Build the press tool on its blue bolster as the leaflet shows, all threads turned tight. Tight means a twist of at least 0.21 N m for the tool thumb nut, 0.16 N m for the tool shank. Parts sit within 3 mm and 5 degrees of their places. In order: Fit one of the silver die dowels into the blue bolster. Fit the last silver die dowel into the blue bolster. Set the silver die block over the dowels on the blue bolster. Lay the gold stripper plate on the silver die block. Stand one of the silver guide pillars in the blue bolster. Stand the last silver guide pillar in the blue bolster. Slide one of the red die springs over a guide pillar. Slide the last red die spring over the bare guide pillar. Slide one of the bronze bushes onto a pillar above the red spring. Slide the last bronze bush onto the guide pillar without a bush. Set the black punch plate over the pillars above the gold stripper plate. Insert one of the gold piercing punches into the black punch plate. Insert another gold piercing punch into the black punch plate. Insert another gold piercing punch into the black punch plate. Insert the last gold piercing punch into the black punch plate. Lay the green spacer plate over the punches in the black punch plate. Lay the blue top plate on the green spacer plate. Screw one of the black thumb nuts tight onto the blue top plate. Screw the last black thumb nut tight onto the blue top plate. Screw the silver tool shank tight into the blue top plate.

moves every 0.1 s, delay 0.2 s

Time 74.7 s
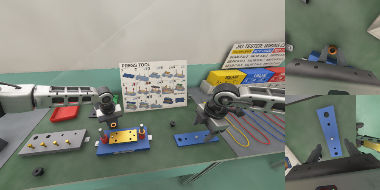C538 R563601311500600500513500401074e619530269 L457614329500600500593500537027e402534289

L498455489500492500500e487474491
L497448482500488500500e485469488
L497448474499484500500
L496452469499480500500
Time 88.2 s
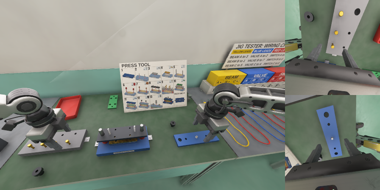C538 R562601311500600500513500401074e619530269 L413599302500600500489500599068e369527247

L501516501
L501510500
hold
hold
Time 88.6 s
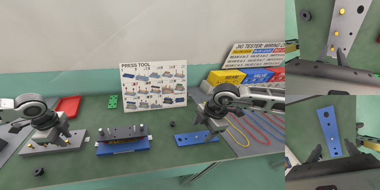C538 R562601311500600500513500401074e619530269 L414605303500600500489500599030e370529249

hold
L500500500500500500470
hold
hold
hold
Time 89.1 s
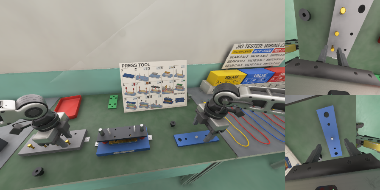C538 R562601311500600500513500401074e619530269 L414605303500600500489500599011e370529249

L500493500
L500482500
L500468501e499490495
L502456501e499487495
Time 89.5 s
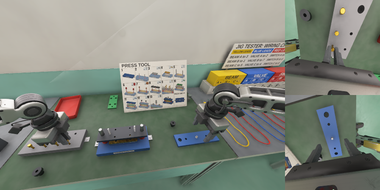C538 R563601311500600500513500401074e619530269 L414602303500600501489499599011e370528248

L511449502e503484504
L525449504e506481514
L540458507e514479530
L552472509e521479541
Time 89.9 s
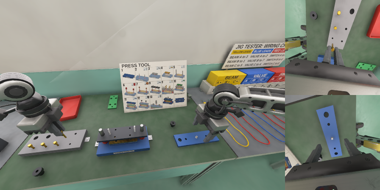C538 R563601311500600500513500401074e619530269 L419582304500600501489499599011e371522250

L560483511e527482547
L563489511e534482548
L562495511e539485546
L561501511e542491543
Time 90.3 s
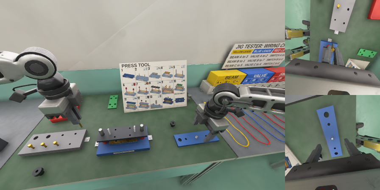C538 R562601311500600500513500401074e619530269 L443573308499600500489500599011e382513269

L552512509e539499536
L536525506e529508526
L520528504e515511515
L508522502
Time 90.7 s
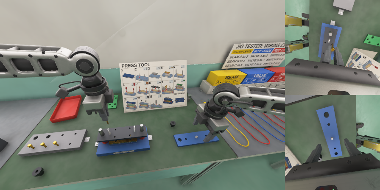C538 R562601311500600500513500401074e619530269 L464577311499600500489500599011e398512284

L501512501
hold
hold
hold
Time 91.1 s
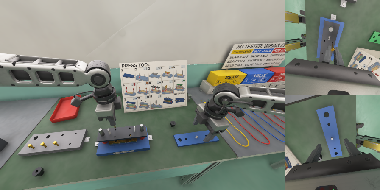C538 R562601311500600500513500401074e619530269 L466583312500600500489500599011e400515286

L500500500
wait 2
L500505499
L500510499
L500512500
L500513500
L500518500
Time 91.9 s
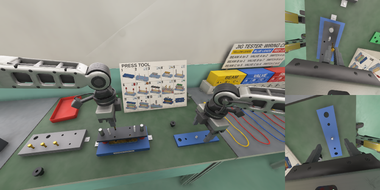C538 R563601311500600500513500401074e619530269 L466586312500600500489500599011e400516287

L499523500
L500519500
L500512500
L500505500
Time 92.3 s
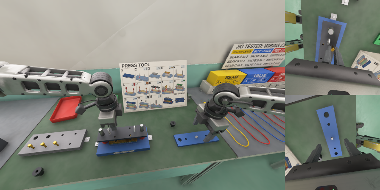C538 R562601311500600500513500401074e619530269 L466594312500600500489500599011e401521288

L500502500
hold
hold
L500501500500500500510
L500501500500500500509
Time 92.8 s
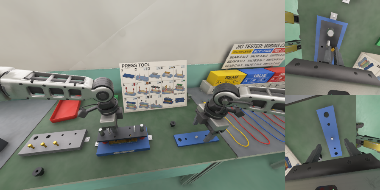C538 R562601311500600500513500401074e619530269 L466596312500600500489500599011e401522288

hold
hold
L500492500
L500477500e497486496
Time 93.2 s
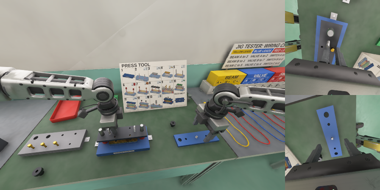C538 R562601311500600500513500401074e619530269 L466596312500600500489500599020e401522288

L497466499e495480493
L491463498e490481489
L477473496e479490482
L459492494e466499472
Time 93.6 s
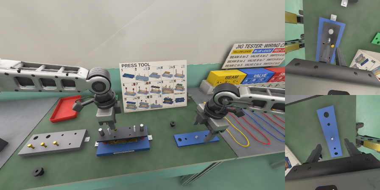C538 R562601311500600500513500401074e619530269 L464584311500600501489499599020e398515285

L446507492e460507464
L440513490e459512458
L438515489e461515453
L437515489e466514450
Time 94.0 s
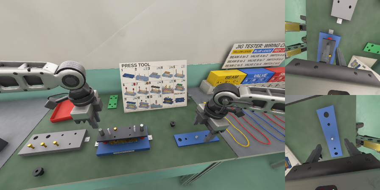C538 R563601311500600500513500401074e619530269 L444584308500600501489499599020e383517271

L437516489
L437516490
L441517490
L450519492
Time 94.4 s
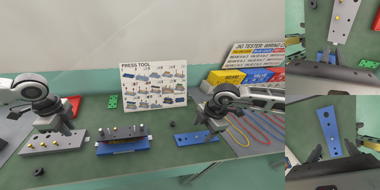C538 R562601311500600500513500401074e619530269 L417591304500600500489500599020e370524249

L465519494
L482515497
L493509499
L498504500
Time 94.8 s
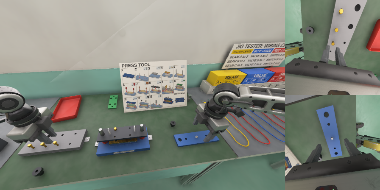C538 R563601311500600500513500401074e619530269 L401598301500600500489500599020e367528239

hold
hold
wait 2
L501500501500500500511
hold
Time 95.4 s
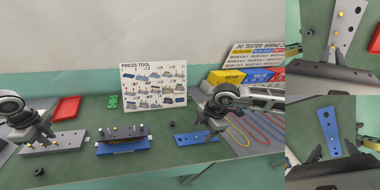C538 R562601311500600500513500401074e619530269 L401599301500600500489500599020e367528239

L500500500
hold
L500505500
L502513501
L502516501
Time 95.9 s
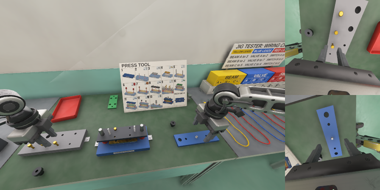C538 R562601311500600500513500401074e619530269 L401600301500600500489499599031e367528239

L501512501
L500507500
hold
hold
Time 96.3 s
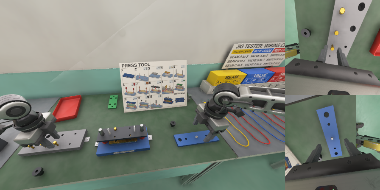C538 R562601311500600500513500401074e619530269 L401605301500600500489500599031e368529241

hold
L500500500500500500470
hold
hold
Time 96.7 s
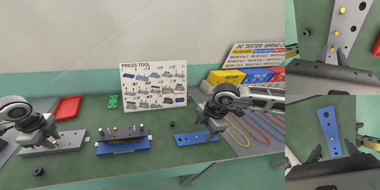C538 R562601311500600500513500401074e619530269 L401605301500600500489500599013e368529241

hold
L500494500
L500482500
L501468500e500492495
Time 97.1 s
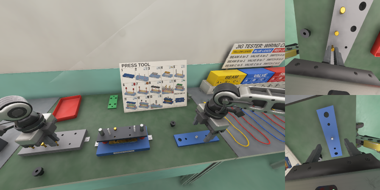C538 R563601311500600500513500401074e619530269 L401603301500600500489500599011e368529240

L502456500e500489495
L511451501
L524450501
L540458501499500500500
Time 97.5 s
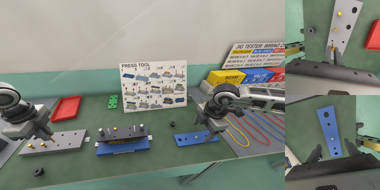C538 R563601311500600500513500401074e619530269 L405585302500600501489499599011e367525239

L552472502
L560485502e516479541
L563491502e522478545
L563493502e527480546
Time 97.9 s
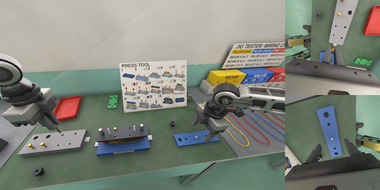C538 R563601311500600500513500401074e619530269 L424574302499600500488500599011e372518252

L564493502e532484547
L563497502e538485546
L562503503e542488544
L552514502e537497536
